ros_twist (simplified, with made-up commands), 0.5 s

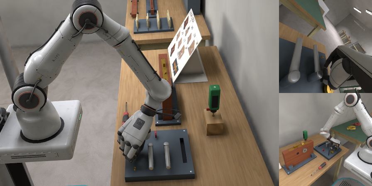R 409 -34 41, -25 3 -97, -52 -84 11, 0, tips 25 52 154, 26 79 157, 9 62 97, -14 57 87, -30 57 78. Base. Camera 503 -978 1021, -4 82 -57, 100 0 -8

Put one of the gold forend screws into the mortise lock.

twist: {linear: {x: 0.027, y: 0.083, z: 0.092}, angular: {x: 0.06, y: -0.02, z: 0.37}}
gripper: {position: 0.000}
thumb: {thumb_x: 0.000, thumb_y: 0.000, thumb_z: 0.000}
index: {index_x: 0.000, index_y: 0.000, index_z: 0.000}
middle: {middle_x: 0.000, middle_y: 0.000, middle_z: 0.000}
ring: {ring_x: 0.000, ring_y: 0.002, ring_z: -0.001}
little: {little_x: 0.000, little_y: 0.000, little_z: 0.000}
cmd_vel: {linear: {x: 0.000, y: 0.000}, angular: {z: 0.000}}
